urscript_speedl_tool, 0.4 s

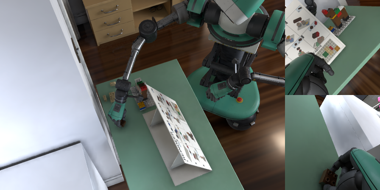R -237 1525 800, 0 100 0, -43 0 -90, 13, tips 15 28 124, 16 67 125, 6 44 68, -10 40 61, -21 40 55. L 245 1424 870, -3 100 2, 100 3 6, 30, tips 15 -16 124, 15 -77 125, 7 -44 74, -10 -40 66, -22 -39 59. Base. Camera 1546, -7 84 53, 100 8 0

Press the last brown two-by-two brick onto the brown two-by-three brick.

speedl(in_tool([0.000, -0.001, -0.162, 0.01, 0.00, 0.28]), a=5) # right
rq_move(255) # right
set_thumb([0.000, 0.000, 0.000]) # right
set_index([0.000, 0.000, 0.000]) # right
set_middle([0.000, 0.000, -0.011]) # right
set_ring([0.000, 0.003, -0.007]) # right
set_little([-0.002, -0.001, -0.006]) # right
speedl(in_tool([0.000, 0.000, 0.000, 0.00, 0.00, 0.00]), a=5) # left
rq_move(177) # left
set_thumb([0.000, 0.000, 0.000]) # left
set_index([0.000, 0.000, 0.000]) # left
set_middle([0.000, 0.000, 0.000]) # left
set_ring([0.000, 0.000, 0.000]) # left
set_little([0.000, 0.000, 0.000]) # left
set_base([0.000, 0.000, 0.000])
